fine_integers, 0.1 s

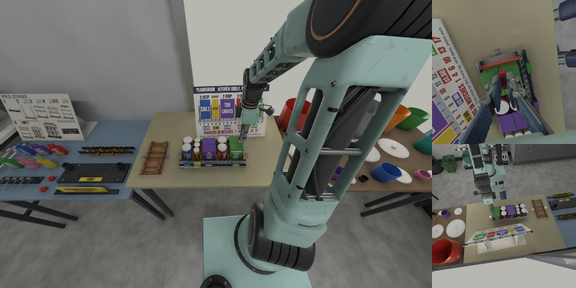R 443 -29 964, 0 0 -100, -100 7 0, 12. Base. Camera -4 130 1477, 62 -4 -78, -7 -100 0
44290,-2864,96355,21434,-22892,19,1232,0,0,0

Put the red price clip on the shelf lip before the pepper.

43832,-2233,96355,21418,-22874,6,804,52,40,0
